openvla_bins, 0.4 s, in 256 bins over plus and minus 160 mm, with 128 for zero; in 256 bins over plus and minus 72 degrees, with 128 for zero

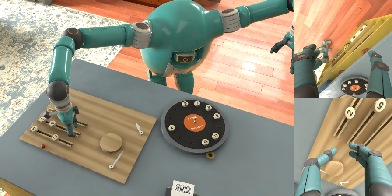R -304 131 1077, 1 66 75, -22 -73 65, 30, tips 0 -24 145, 12 23 146, -12 23 147. L 631 -175 1215, 1 66 75, 23 73 -64, 126, tips 0 75 145, 12 -74 147, -12 -74 146. Base. Camera 986, 0 -66 -75

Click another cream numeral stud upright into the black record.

69 131 133 129 160 166 61 128 128 128 128 128 128 128 128 128 128 128 128 128 128 128 255 128 128 128 128 128 128 128 128 128 128 128 128
